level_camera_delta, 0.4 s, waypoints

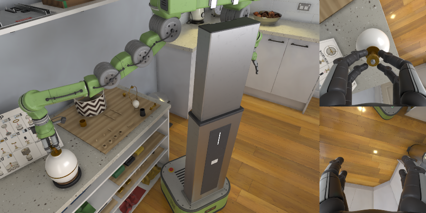R 621 795 1455, 0 100 0, -94 0 34, 126, tips 18 -74 147, 18 74 147, -18 74 147, -18 -74 147. L -504 741 685, 0 100 0, 45 0 -89, 22, tips 18 19 146, 18 -19 146, -18 -18 146, -18 19 146. Base. Camera 1734, -2 61 79, 100 3 0

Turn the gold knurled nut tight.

Ri500500500m500500500r500500500 L500500501500393500501t500500500i500500500m500500500r500501501 B500500500
